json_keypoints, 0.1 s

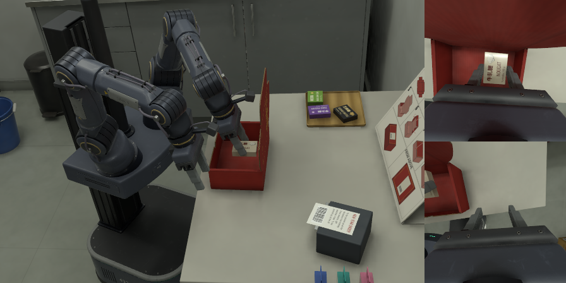R 526 -316 980, 24 8 -97, 31 -95 0, 60. L 534 -101 928, 33 13 -94, 35 -94 -1, 50. Base. Camera 1131 -1152 1885, -44 66 -61, 87 48 -10
{"right": {"points": [497.0, -325.4, 1096.4, 513.2, -277.8, 980.4, 538.3, -353.3, 980.2]}, "left": {"points": [494.5, -116.7, 1040.3, 546.1, -133.9, 927.7, 521.2, -68.1, 928.3]}, "base": [0.0, 0.0, 0.000]}

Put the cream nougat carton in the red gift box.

{"right": {"points": [497.1, -325.1, 1096.5, 513.3, -277.5, 980.4, 538.4, -353.1, 980.3]}, "left": {"points": [503.4, -120.7, 1011.2, 555.5, -137.7, 899.2, 531.8, -74.1, 899.1]}}
